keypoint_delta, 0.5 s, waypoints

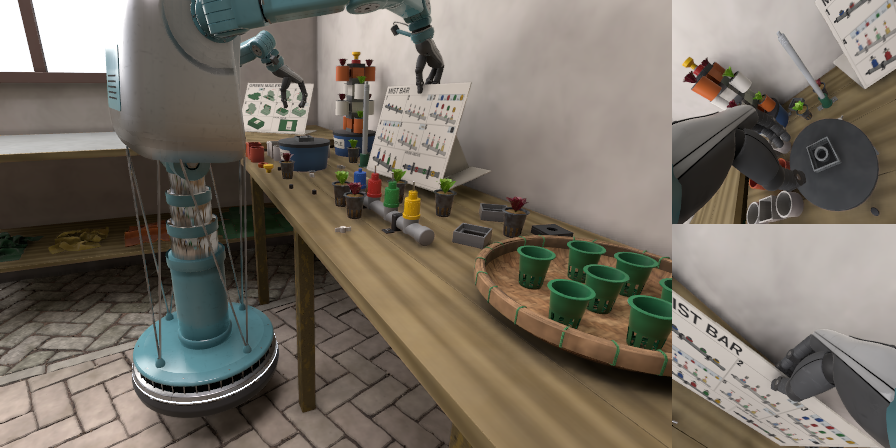R 260 28 1254, -23 97 -9, 90 25 35, 0, tips 15 39 124, 23 50 125, 7 51 125. L -154 86 1515, 0 100 0, -82 0 -58, 49, tips 15 -15 125, 23 -79 125, 6 -79 126. Base. Camera 1078, 0 34 94, 100 -1 0

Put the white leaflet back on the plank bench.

R509513504502500499502500500t505531485i496484492m497484490 L500500500496500497503500502t500501500m500500500 B500500500
